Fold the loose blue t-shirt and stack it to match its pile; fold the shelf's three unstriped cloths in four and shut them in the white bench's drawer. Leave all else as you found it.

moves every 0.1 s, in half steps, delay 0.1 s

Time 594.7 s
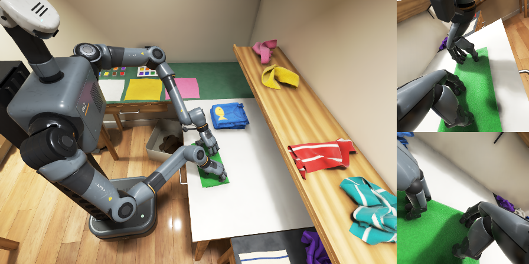C551 R526722365500600500599500488050t517514624i527580625m506580625r484580621e434672306 L518722400500600500431500573050t517487624i527420624m506420624r484420621e447625470

hold
L500504500
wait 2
Lt500499500
R504504501500496502500 L498502500500496502500i500500499
R510504501500490502500 L498504500500492502500
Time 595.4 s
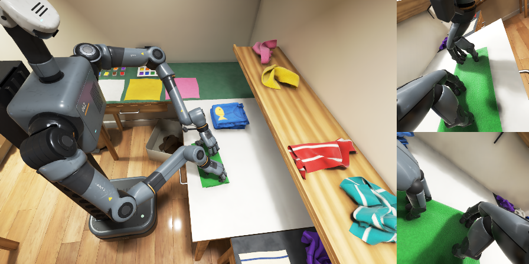C551 R526722365500600500599500489049t516513624i527580625m506579625r484580621e435672306 L518721400500600500430500572050t517487624i527420625m506420624r484420621e447625471

R514502504500486500500t501500500 L496506499500488500500
R518502504500484500500m500501500 L496504499500486500500
R518504504500484500500i500501500 L496504499500484500500
R518504504500482500500m500502500 L496504498500482500500
R517502506500480500500 L494504497500480500500
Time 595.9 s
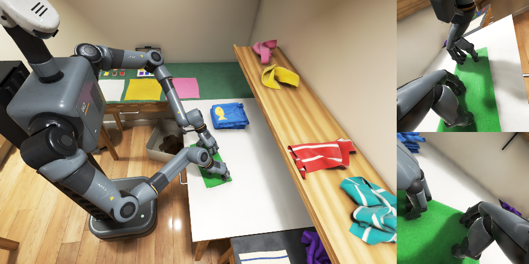C551 R530722366500600500600500504050t517513624i526579625m506579624r484580621e438669305 L517722400500600500421500562050t516486624i527420624m506420624r484420621e443632473

R519502507500480500500 L495504495500480502500t501500500
R519502507500478500500t500501500 L495504495500478502500
R519504508500478500500i500502500 L493506495500478500500i500501501
R517504510500478500500t499501500 L493504495500476500500
R517502510500476500500 L493504493500476500500
